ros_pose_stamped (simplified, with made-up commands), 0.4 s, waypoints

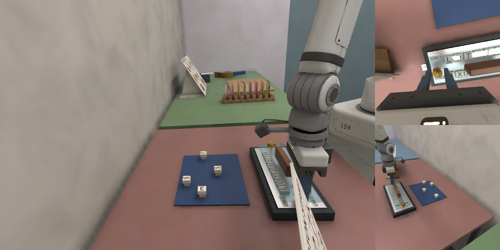R 460 85 60, 0 0 -100, -49 -87 0, 33. Base. Camera 801 394 397, -27 -89 -37, -94 32 -9
pose: {position: {x: 0.4598, y: 0.0846, z: 0.0601}, orientation: {x: 0.967, y: -0.254, z: 0.000, w: 0.000}}
gripper: {position: 0.0327}
base: {forward: 0.0000, left: 0.0000, turn_left: 0.000}

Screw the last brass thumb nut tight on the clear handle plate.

pose: {position: {x: 0.4596, y: 0.0849, z: 0.0601}, orientation: {x: 0.999, y: -0.033, z: 0.000, w: 0.001}}
gripper: {position: 0.0000}
base: {forward: 0.0004, left: 0.0000, turn_left: 0.000}
